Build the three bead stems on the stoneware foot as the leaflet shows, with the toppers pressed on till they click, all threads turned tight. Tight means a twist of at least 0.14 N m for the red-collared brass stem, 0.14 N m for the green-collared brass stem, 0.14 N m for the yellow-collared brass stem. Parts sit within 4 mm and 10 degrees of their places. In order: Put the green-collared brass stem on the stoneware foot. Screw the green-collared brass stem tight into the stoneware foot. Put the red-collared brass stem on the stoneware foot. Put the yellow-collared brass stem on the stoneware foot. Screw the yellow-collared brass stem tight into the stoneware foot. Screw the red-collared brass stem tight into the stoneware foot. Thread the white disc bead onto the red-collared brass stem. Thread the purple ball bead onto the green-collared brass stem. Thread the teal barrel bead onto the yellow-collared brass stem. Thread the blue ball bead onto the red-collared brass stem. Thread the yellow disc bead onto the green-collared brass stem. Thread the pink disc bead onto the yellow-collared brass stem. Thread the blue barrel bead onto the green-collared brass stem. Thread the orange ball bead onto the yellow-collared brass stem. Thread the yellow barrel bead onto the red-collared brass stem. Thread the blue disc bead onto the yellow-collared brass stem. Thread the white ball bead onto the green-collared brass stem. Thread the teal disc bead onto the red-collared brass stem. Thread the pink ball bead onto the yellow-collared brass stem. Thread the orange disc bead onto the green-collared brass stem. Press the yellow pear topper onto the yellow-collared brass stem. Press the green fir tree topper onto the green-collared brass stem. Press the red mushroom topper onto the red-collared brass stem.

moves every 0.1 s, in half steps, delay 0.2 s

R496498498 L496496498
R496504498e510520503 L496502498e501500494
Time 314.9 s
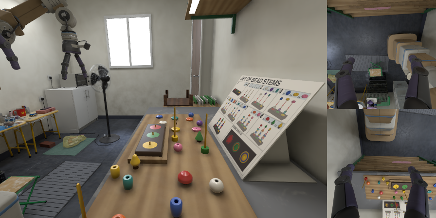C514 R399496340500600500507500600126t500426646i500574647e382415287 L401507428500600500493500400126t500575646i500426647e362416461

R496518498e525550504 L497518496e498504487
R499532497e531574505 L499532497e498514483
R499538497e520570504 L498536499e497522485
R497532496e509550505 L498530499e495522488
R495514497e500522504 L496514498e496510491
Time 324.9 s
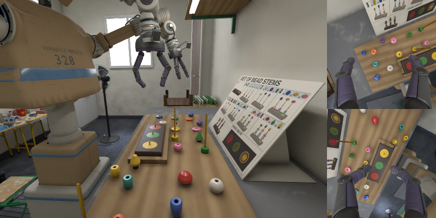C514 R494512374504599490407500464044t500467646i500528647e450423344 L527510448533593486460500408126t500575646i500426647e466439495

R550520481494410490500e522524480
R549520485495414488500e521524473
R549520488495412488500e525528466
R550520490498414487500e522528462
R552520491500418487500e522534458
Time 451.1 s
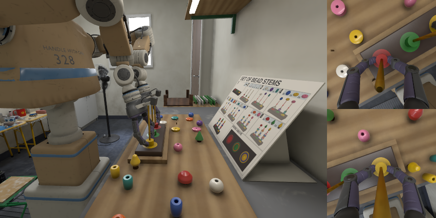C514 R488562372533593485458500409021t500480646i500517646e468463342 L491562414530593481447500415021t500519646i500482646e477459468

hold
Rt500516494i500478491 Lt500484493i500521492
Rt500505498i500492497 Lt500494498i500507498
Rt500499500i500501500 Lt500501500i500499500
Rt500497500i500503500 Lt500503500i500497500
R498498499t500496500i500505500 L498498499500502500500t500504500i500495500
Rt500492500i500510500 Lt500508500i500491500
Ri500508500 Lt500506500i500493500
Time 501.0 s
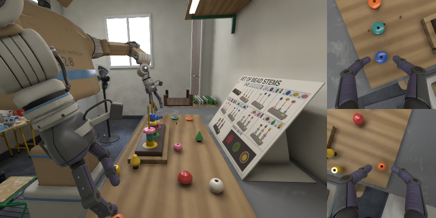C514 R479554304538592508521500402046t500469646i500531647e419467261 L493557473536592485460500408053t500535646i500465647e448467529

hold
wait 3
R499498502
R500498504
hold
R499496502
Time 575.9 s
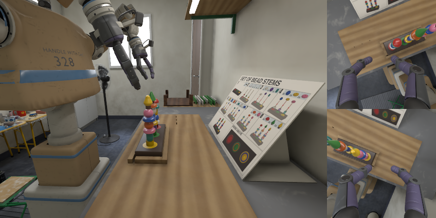C514 R484509346537592511528500404045t500469646i500530647e441432289 L484509436536592484460500408044t500531646i500470647e454425497

done
